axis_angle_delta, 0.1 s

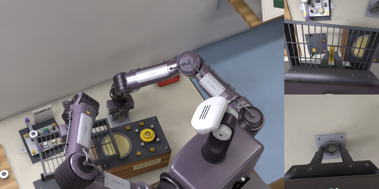R 571 -85 17, 0 0 -100, -41 -91 0, 48. L 485 216 245, 0 0 -100, -41 -91 0, 14. Base. Camera -234 713 1802, 38 -44 -82, -69 -72 7

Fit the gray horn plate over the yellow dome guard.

right position: 0.0 0.0 1.6; rotation: 0.21 -0.96 0.20 0.1; gripper: 4.2
left position: 0.0 0.0 0.1; gripper: 0.0
base: 0.0 0.0 0.0
